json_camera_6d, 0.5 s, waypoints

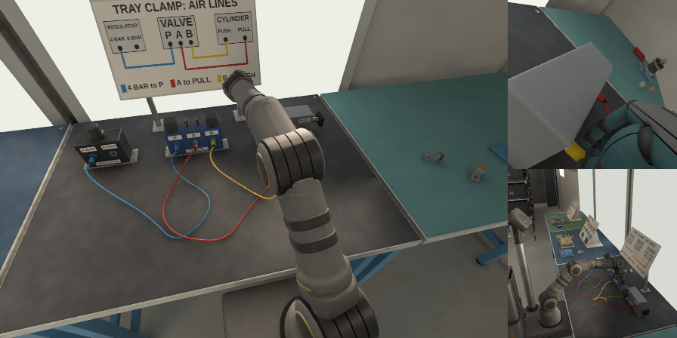R 65 -103 750, 1 66 75, 99 -12 10, 3, tips 10 31 104, 19 47 106, 3 44 105. Base. Head -12 49. Camera 554, 0 -66 -75
{"arm": {"position": [0.065, -0.103, 0.750], "rotation": [-0.156, -0.739, 0.656, 0.988, -0.121, 0.099], "gripper": 0.003, "thumb": [0.010, 0.031, 0.104], "index": [0.019, 0.047, 0.106], "middle": [0.003, 0.044, 0.105]}, "base": [0.000, 0.000, 0.000], "head": [-0.208, 0.854]}

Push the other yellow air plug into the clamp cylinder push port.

{"arm": {"position": [0.062, -0.106, 0.753], "rotation": [-0.133, -0.742, 0.657, 0.991, -0.104, 0.083], "gripper": 0.000, "thumb": [0.015, 0.052, 0.095], "index": [0.017, 0.031, 0.099], "middle": [0.004, 0.038, 0.102]}, "base": [0.000, 0.000, 0.000], "head": [-0.208, 0.854]}
